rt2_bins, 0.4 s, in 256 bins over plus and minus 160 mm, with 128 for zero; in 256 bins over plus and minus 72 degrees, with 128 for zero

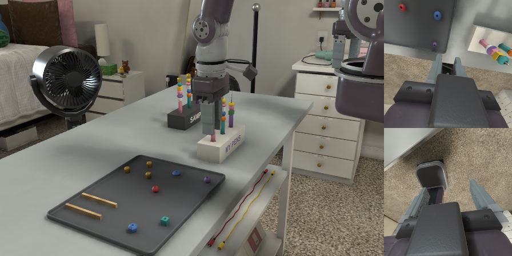R 313 -270 997, 0 0 -100, 0 -100 0, 94. L 386 240 907, -1 -1 -100, 31 -95 0, 28. Base. Camera -163 826 1206, 68 -65 -35, -69 -72 -1

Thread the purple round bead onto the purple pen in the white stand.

0 128 128 128 128 128 128 0 114 154 75 128 128 128 179 128 128 128
